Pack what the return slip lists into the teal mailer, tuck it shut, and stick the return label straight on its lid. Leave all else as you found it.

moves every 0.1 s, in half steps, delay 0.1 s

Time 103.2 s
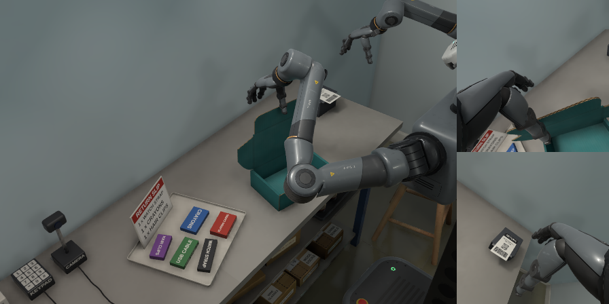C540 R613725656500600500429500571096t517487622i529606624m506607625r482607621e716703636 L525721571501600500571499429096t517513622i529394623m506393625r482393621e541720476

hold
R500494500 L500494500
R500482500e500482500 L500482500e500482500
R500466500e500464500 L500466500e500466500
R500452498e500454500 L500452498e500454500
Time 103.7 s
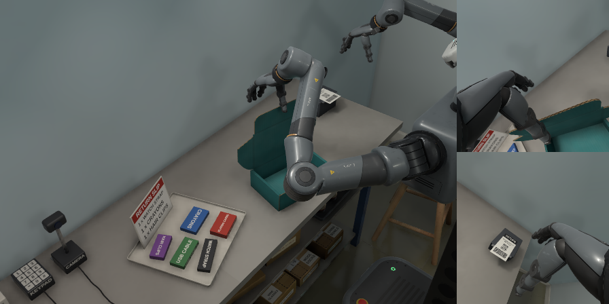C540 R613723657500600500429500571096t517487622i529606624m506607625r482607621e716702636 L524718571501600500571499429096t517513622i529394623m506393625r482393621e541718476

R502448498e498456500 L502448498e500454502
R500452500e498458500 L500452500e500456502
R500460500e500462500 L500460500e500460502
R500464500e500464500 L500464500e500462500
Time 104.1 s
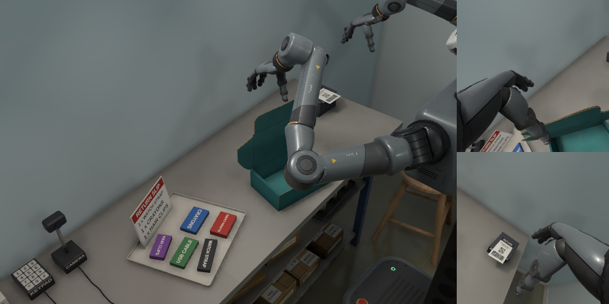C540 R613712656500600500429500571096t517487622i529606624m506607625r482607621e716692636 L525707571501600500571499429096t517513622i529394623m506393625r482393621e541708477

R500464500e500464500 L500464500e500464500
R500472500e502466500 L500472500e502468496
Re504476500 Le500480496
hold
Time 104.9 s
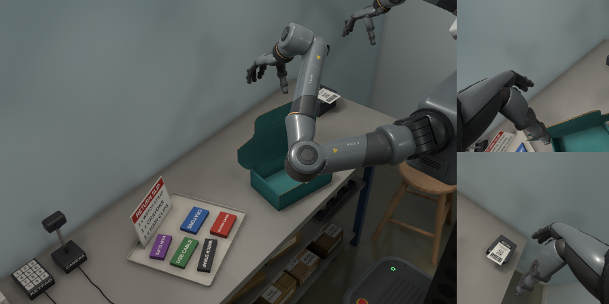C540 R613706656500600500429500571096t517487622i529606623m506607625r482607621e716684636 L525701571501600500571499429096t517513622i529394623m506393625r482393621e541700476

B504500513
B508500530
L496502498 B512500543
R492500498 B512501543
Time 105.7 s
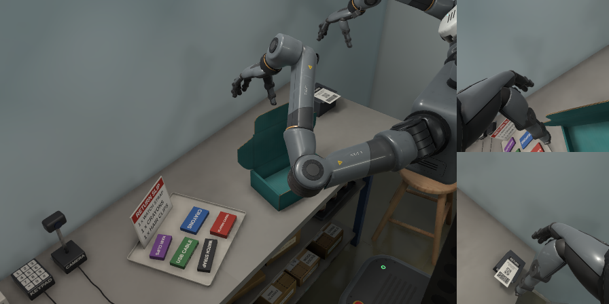C540 R590706651500600500421500561096t517487622i529606623m506607625r482607621e696684645 L514702556501600500579499439096t517513622i529394623m506393625r482393621e543700463

hold
hold
hold
hold
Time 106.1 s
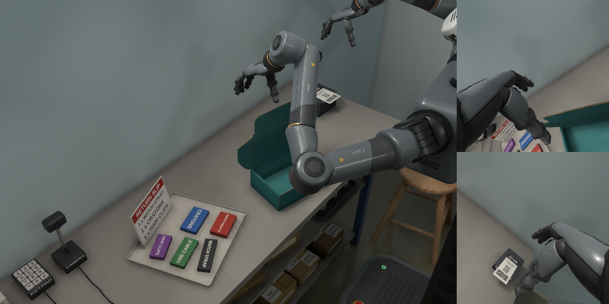C540 R592706653500600500421500562096t517487622i529606623m506607625r482607621e698684644 L515701557501600500579499439096t517513622i529394623m506393625r482393621e543700465

hold
hold
hold
hold
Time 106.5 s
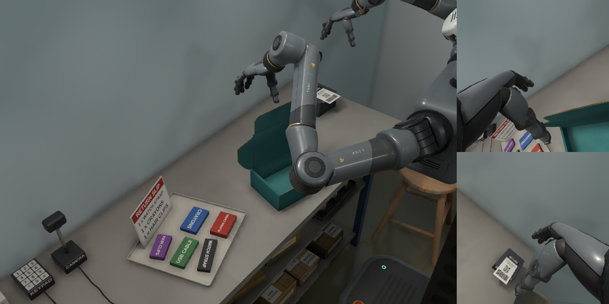C540 R592706652499600500421500562096t517487622i529606623m506607625r482607621e697684645 L515701557501600500579499439096t517513622i529394623m506393625r482393621e543700465

R496500494498500502500
R491500484492502504500
R486500473486502509500
R480500463481502513500e498500500
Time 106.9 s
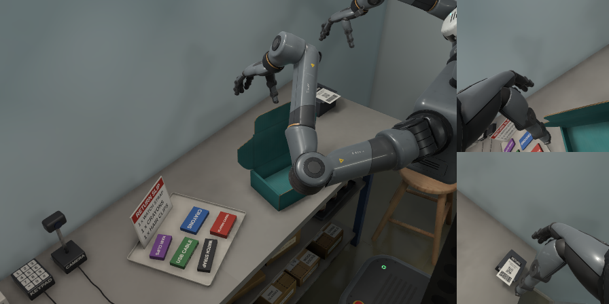C540 R591706650497600496422500562096t517487622i529606623m506607625r482607621e697684645 L515701557501600500579499439096t517513622i529394623m506393625r482393621e543700464

R473500451475504515500e496498500
R467496440467506518500e494502502
R464492428459508518500e490500503
R463488420453510519500e492500502
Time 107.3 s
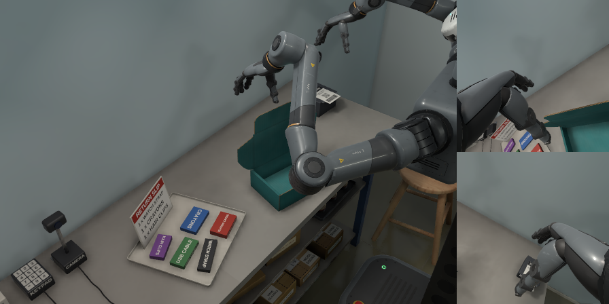C540 R584705638485596475423505564096t517487622i529606623m506607625r482607621e696684645 L515701557501600500579499439096t517513622i529394623m506393625r482393621e543700464

R463480412445512521500e490506503
R465474406437514520500e490506503
R466466402429516516500e486506503
R468458402420520510500e484506503
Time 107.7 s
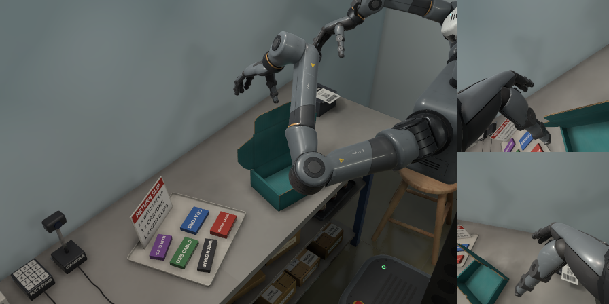C540 R576700617470574440428523565096t517487622i529606623m506607625r482607621e693685646 L515701557501600500579499439096t517513622i529394623m506393625r482393621e543700464

R471448403410522507500e486508503
R473440411404524501500e486508503
R474436421397524492500e484510505
R474434433391526484500e480506503
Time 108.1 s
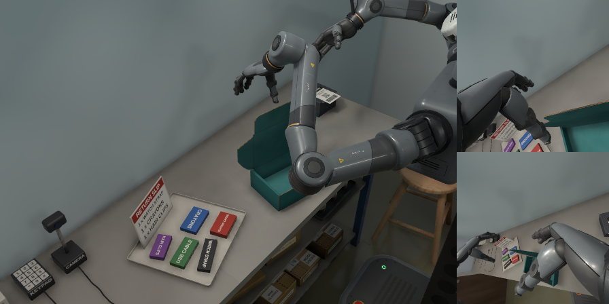C540 R569686596455522413437562548096t517487622i529606623m506607625r482607621e690686646 L515701557501600500579499439096t517513622i529394623m506393625r482393621e543700465

R473436449386526474500e482504503
R474442463382526467500e484506503
R471454480380526459500e478512501
R465468492375526451500e480510503
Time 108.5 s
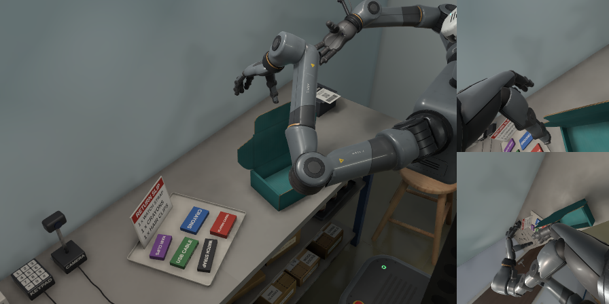C540 R564672586440469426456590498096t517487622i529606623m506607625r482607621e686687647 L515701557501600500579499439096t517513622i529394623m506393625r482393621e543700464

R464486502375524443500
R462504508376524437500
R462524504378522433500
R466538496382520430500
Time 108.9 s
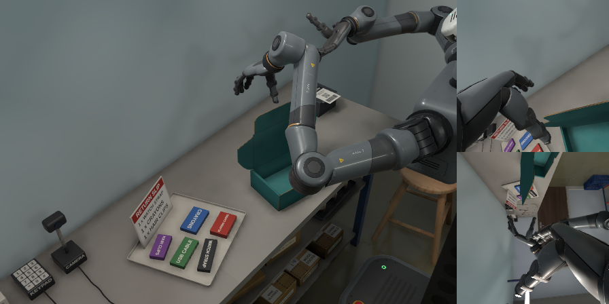C540 R554669588409460486487557419096t517487622i529606623m506607625r482607621e681689648 L515701557501600500579499439096t517513622i529394623m506393625r482393621e543700464

R469548488388520430500
R473544487388524432500
R478522499401530443500
R485502513423532456500e478504499
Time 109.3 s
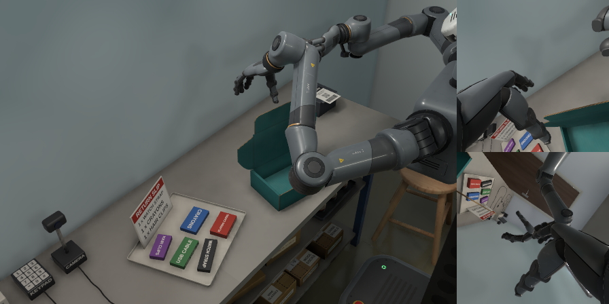C540 R547680587402514515482483403096t517487622i529606623m506607625r482607621e675689648 L515701557501600500579499439096t517513622i529394623m506393625r482393621e543700464

R495498518440532461500e484504499
R507510514450528459500e486508499
R516520503456524456500e486508499
R524530493461520454500e488504501
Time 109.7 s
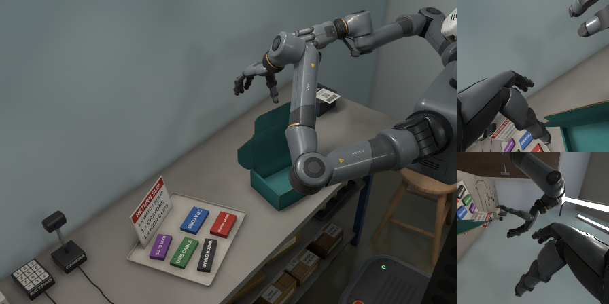C540 R547682591417552521452454425096t517487622i529606623m506607625r482607621e671690647 L515701557501600500579499439096t517513622i529394623m506393625r482393621e543700465

R533540482465514452500e490500499
R541542476471510452500e488504499
R548542471475508453500e488502497
R554538467479506453500e488502499
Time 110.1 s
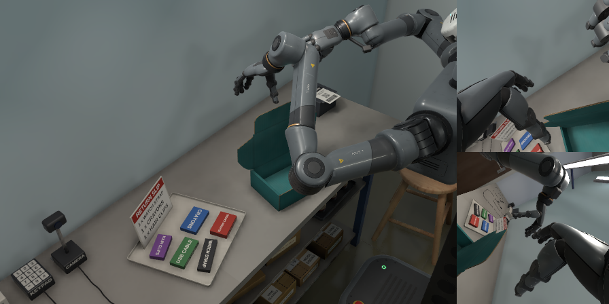C540 R555692586443581512430460442096t517487622i529606623m506607625r482607621e668691647 L515701557501600500579499439096t517513622i529394623m506393625r482393621e543700465

R558536467485502455500e488502499
R558532469490498459500e490502499
R556528471492498462500e490504499
R555524473492496466500e490502497
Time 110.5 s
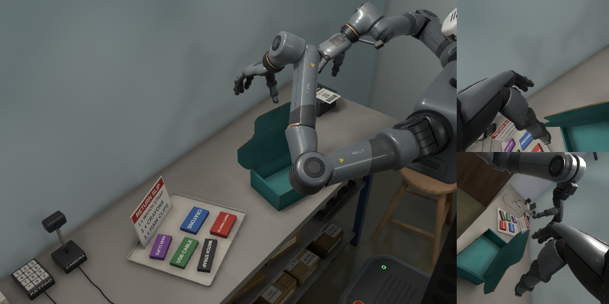C540 R569700579472596503419478446096t517487622i529606623m506607625r482607621e666691647 L515701557501600500579499439096t517513622i529394623m506393625r482393621e543700464

R551520477494496470500e494500498
R545514481497496476500e496498498
R539512484499496480500e494502498
R531506488499496484500e494502498
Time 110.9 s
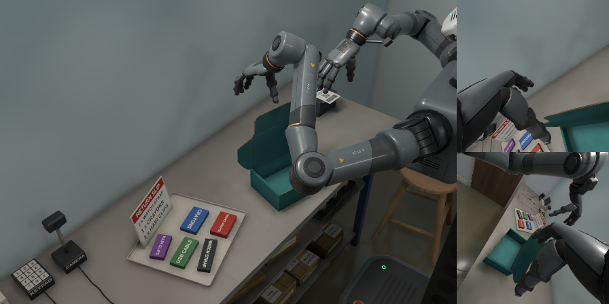C540 R580705575492600500418493444096t517487622i529606623m506607625r482607621e665692646 L515701557501600500579499439096t517513622i529394623m506393625r482393621e543700464

R522504493499498488500
R512502495500498492500
R506502498
hold
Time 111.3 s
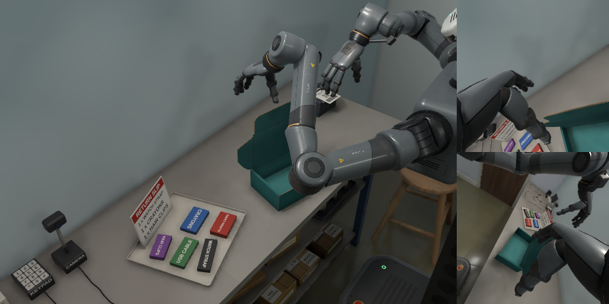C540 R584706573500600499418500442096t517487622i529606623m506607625r482607621e664692646 L515701557501600500579499439096t517513622i529394623m506393625r482393621e543700465

hold
R494524496t500501501i500499501m500498500r500498500 L477530481500496500500t500499500i500501500m500502500r500502500
R487548491t500507502i499493501m500493500r501493500 L454562461500494500500t500493502i499507501m500507500r501507500
R483560487t500511501i499489501m500488500r501488500 L443576451500492500500t500489502i499511501m500512500r501512500
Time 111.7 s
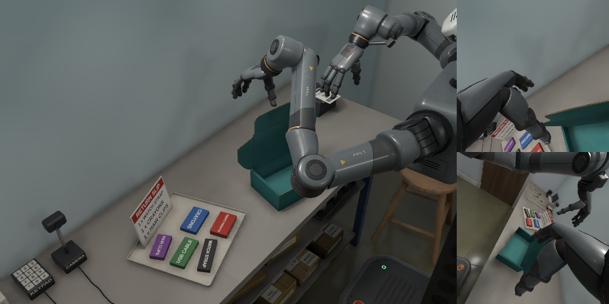C540 R584709573500600499418500442096t517488622i529605624m506606625r482605621e664693646 L512705554501600500580499440096t517512622i529395624m506394625r482394621e543701463

R483560487t500514501i499486500m500488500r501488500 L443574451500492500500t500486501i499514501m500512500r501512500
R485560491t500513500i499488500m500488500r501488500 L443574453500492500500t500492500i500502500m500501500r501506500
R488558493t500512500i499488500m500488500r501488500 L445574455500492500500t500492501i500504501m500501500r500505500
R487560491t500513500i499487500m500488500r501488500 L445574455500492502500t500499500i500502500m500503500r500502500
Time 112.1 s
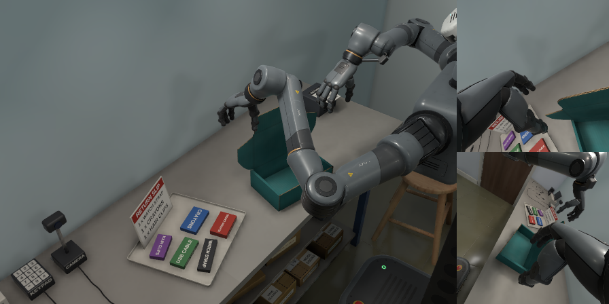C540 R580722570500600499418500442069t517504624i527588625m506591625r484590621e662699646 L500722544501600500583499445077t517498624i528406625m506404625r483407621e549706452

R485560489t500513500i499488500m500488500r501488500 L445574455500492502500t500498500r500504500
R485558489t500511500i499489500m500488500r501488500 L445574453500492500500i500502499m500505500r500502500
R485558489t500509500i500495500m500493500r500495500 L445574453500492500500t500494500i500503500
R485558491t500502500i500496500m500495500r500495500 L445572455500492500500t500481499i499510500m500506499
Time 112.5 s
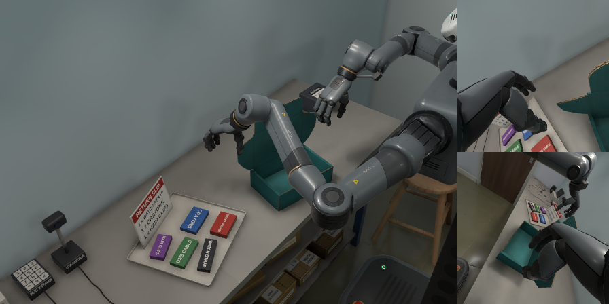C540 R577735568500600499418500442040t517519624i526574625m506575625r485575621e660706645 L488738533501600500586499450070t517496624i527410625m506409625r484410621e554710446

R485558491t500502500m500497500 L445574455500492500500t500499500i500502500m500501500e512516491
R485558491502500502500i500498500m500499500 L445574455500492502500t500506499i500497499e508514496
R485558491t500509498i500494499m500497499 L445574455500492502500i501495500
R487560491t500502500i500499500m500499500 L445576453500492500500
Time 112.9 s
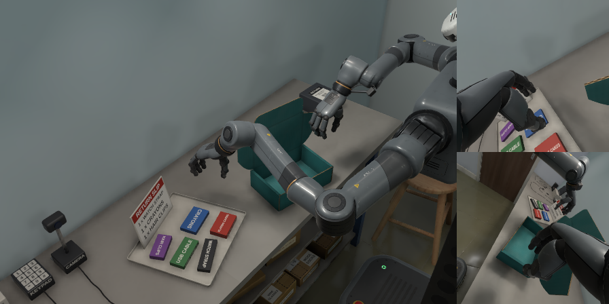C540 R574748566500600500418500442034t517521624i526571625m506572625r485572621e658712643 L476754523500600500589500455064t517492624i527412624m506411625r484410621e556714444

R485558489i500501500 L445572455500492500500t500502500
R485558491t500497501 L445574455500492502500
R487554491 L450568459500492502500
R494534494 L470542474
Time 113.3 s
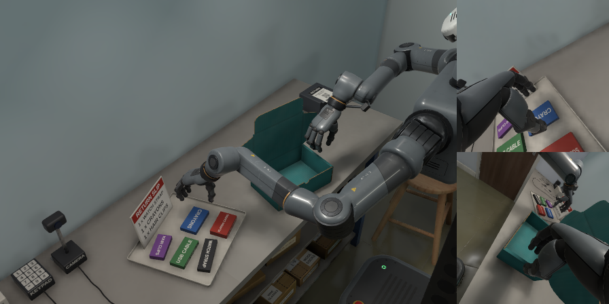C540 R570760563500600500418500442031t517523624i526571624m506571625r485572621e656719640 L464770513501600500592499460068t517496623i527411625m506411625r484410621e557720446

R498512498 L489514491
hold
hold
hold
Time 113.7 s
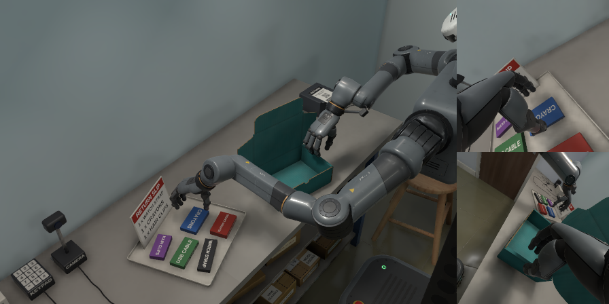C540 R570763563500600500418500442032t517523624i526571624m506571625r485572621e656722639 L461774511500600500592500461068t517496623i527411625m506411625r484410621e556722448

R500522496
R500544492
R500550494
R500542498
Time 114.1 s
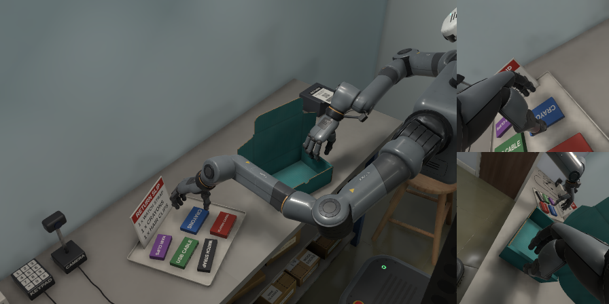C540 R570769562500600500418500442032t517523624i526571624m506571625r485572621e656724638 L461774511500600500592500461068t517496623i527411625m506411625r484410621e556722448

R502532500
R502520500
R500510500
hold
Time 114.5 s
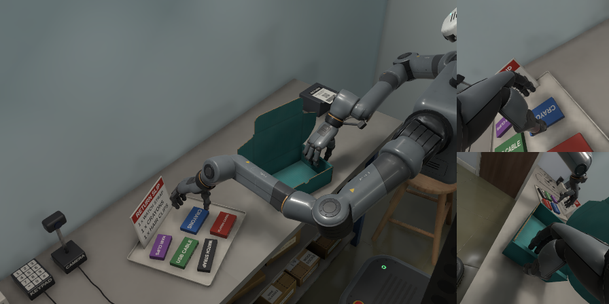C540 R570775562500600500418500442032t517523624i526571624m506571625r485572621e657728636 L461773511500600500592500461068t517496623i527411625m506411625r484410621e556722448

hold
Rt500504500i500498500m500497500r500497500
Rt500506500i500496500m500495500r500495500
Ri500496500m500495500r500495500
Rt500505500i500496500m500495500r500495500
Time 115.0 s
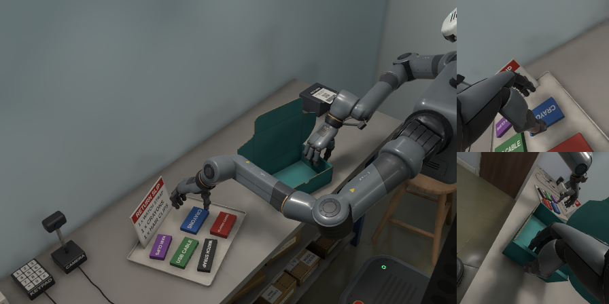C540 R570775562499600500418500442025t517527624i525568624m506568625r486568621e657728636 L461773511500600500592500461068t517496623i527411625m506411625r484410621e556722448

Rt500504500i500496500m500495500r500495500
Rt500504500i500496500m500495500r500495500
Rt500505500i500496500m500495500r500494500
Rt500505500i500496500m500495500r500494500
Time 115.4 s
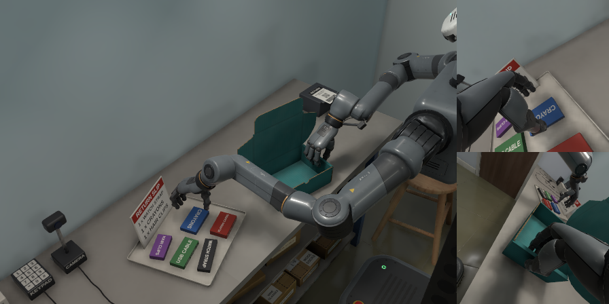C540 R570775562499600500418500442014t517532624i525563625m506562625r486562621e657728636 L461773511500600500592500461068t517496623i527411625m506411625r484410621e556722448

Rt500505500i500496500m500495500r501494500
Ri500495500m500494500r501494500
Rt500500499i500495500m500500499r500500499
Ri500497500m500501499r500501499
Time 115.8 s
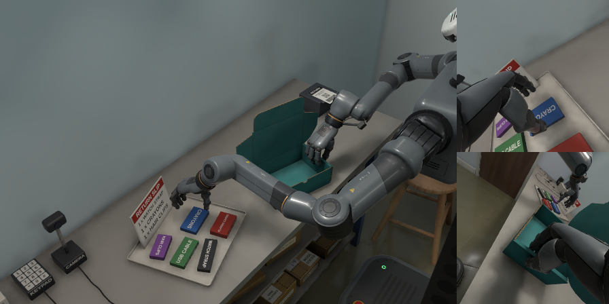C540 R569775562499600500418499442007t517534624i525559625m506557626r487556622e657728636 L461773511500600500592500461068t517496623i527411625m506411625r484410621e556722448

Rt500509498i500498499m500497499r500498499
Rt501516496i500496498m500495499r500499500
Rt502520494i499493497m500494498
Rt502518494i499492497r500498499
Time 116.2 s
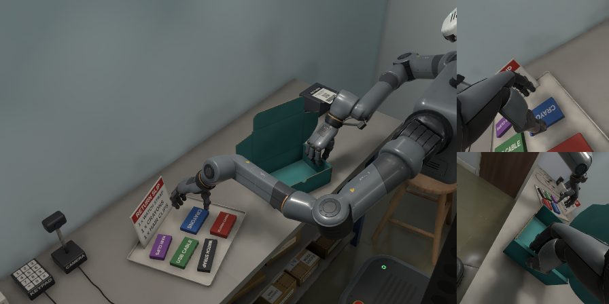C540 R570775562499600500418499442005t517536624i525558625m506557625r487556621e657728636 L461773511500600500592500461068t517496623i527411625m506411625r484410621e556722448

Ri499491497m500493497
hold
hold
R494500504500498500500
R485500511500496500500
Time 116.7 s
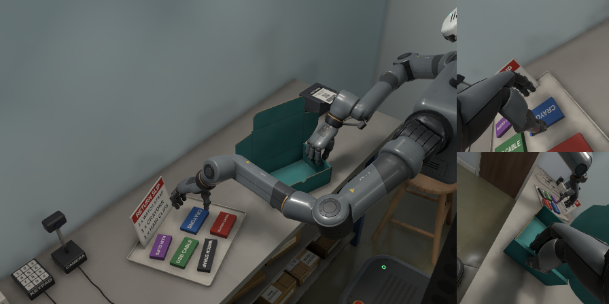C540 R569775562499600500418499442005t517537624i525558625m506557625r487556621e657728636 L461773511500600500592500461068t517496623i527411625m506411625r484410621e556722448

R471500518500492500500e482480503
R459500524500488500500e474474503
R452500531498486500500
R448500533498486500500
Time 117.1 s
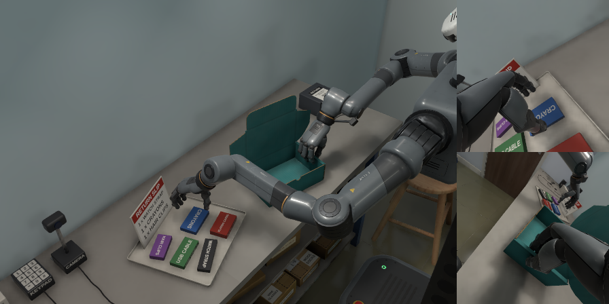C540 R562775566499600500423500436005t517536624i525558625m506557625r487556621e654724637 L461774511500600500592500461068t517496623i527411625m506411625r484410621e556722448

R446500535500486500500
R446500533500484500500
R446500533500484500500
R446498533500486502500
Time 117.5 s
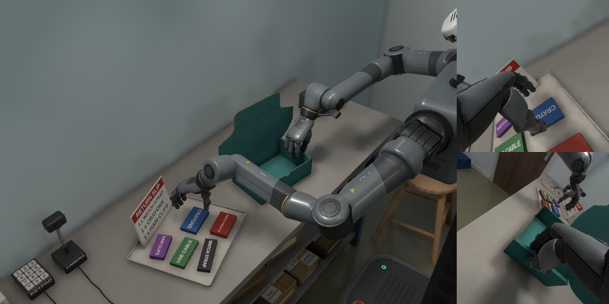C540 R551775573500600499431499428005t517536624i525558625m506557625r487556620e646720635 L461773511500600500592500461068t517496623i527411625m506411625r484410621e556722448

R448498531500486502500
R453498527500488500500
R465498520502490500500
R479498511500494500500t501512496i499493498m500495498r500499500
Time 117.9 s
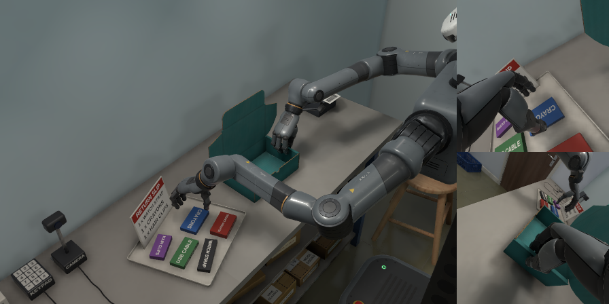C540 R540775579500600499438499422005t517536624i525558625m506557625r487556620e638718630 L461774511500600500592500461068t517496623i527411625m506411625r484410621e556722448

R490500505t500504499i500498499m500498499
R498500502500500502500t500499500i500501500m500501500r500501500
Rt500499500r500502500
Rt500499500i500502500m500502500r500503500
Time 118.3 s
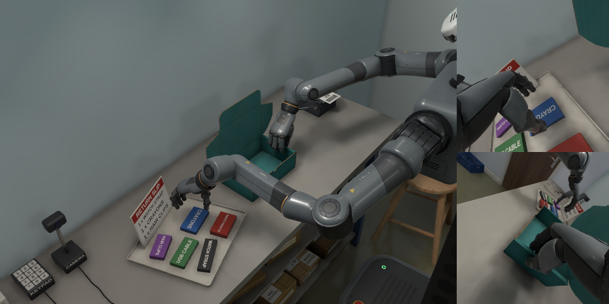C540 R538775580499600499440499420008t517535624i525559625m506558625r487556621e635718629 L461773511500600500592500461068t517496623i527411625m506411625r484410621e556722448

Rt500498500i500502500m500503500r500503500
Rt500494500i501505500m500506500r499506500
Rt500492500i501507500m500508500r499508500
Ri500505500r499507500
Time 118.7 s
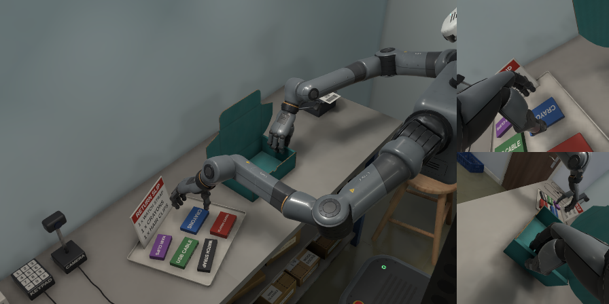C540 R538775580499600499440499420016t517531624i525563625m506562625r486561621e636718629 L461773511500600500592500461068t517496623i527411625m506411625r484410621e556722448

hold
hold
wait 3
R500492500
R500460500
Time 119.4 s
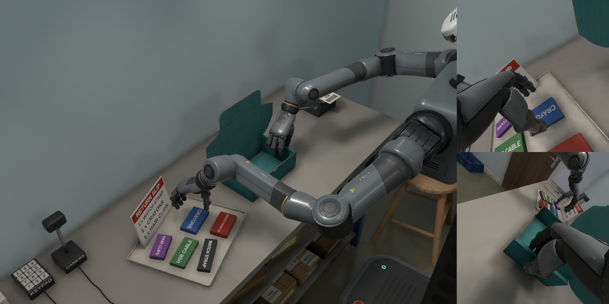C540 R538775580499600499440499420025t517526624i525567625m506567625r486567621e636718629 L461773511500600500592500461068t517496623i527411625m506411625r484410621e556722448

R500432500e497464512
R500448500
R500480500
hold
